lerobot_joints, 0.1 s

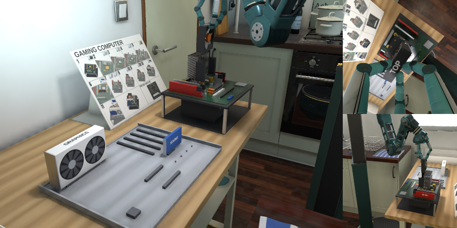R joints 67 21 130 29 -108 161, 287 -336 343, 11 -7 -99, -87 47 -13, 22, tips 0 -28 153, 13 8 149, -13 8 149. Torso joints 824. Base. Camera 434 757 488, -1 -91 -41, -100 1 0
{"j1.pos": 67.3, "j2.pos": 20.6, "j3.pos": 130.4, "j4.pos": 28.7, "j5.pos": -108.4, "j6.pos": 160.9, "grip.pos": 15, "thumb_x.pos": 0.0, "thumb_y.pos": -28.3, "thumb_z.pos": 152.7, "index_x.pos": 13.0, "index_y.pos": 7.5, "index_z.pos": 149.4, "middle_x.pos": -13.0, "middle_y.pos": 7.5, "middle_z.pos": 148.9, "t1.pos": 823.6, "forward.pos": 0.0, "left.pos": 0.0, "turn_left.pos": 0.0}

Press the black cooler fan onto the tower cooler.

{"j1.pos": 65.5, "j2.pos": 18.8, "j3.pos": 128.6, "j4.pos": 22.9, "j5.pos": -107.0, "j6.pos": 161.6, "grip.pos": 5, "thumb_x.pos": 0.0, "thumb_y.pos": -4.3, "thumb_z.pos": 141.5, "index_x.pos": -4.1, "index_y.pos": -3.0, "index_z.pos": 137.7, "middle_x.pos": 3.1, "middle_y.pos": -2.2, "middle_z.pos": 137.8, "t1.pos": 823.7, "forward.pos": 0.1, "left.pos": 0.0, "turn_left.pos": 0.0}
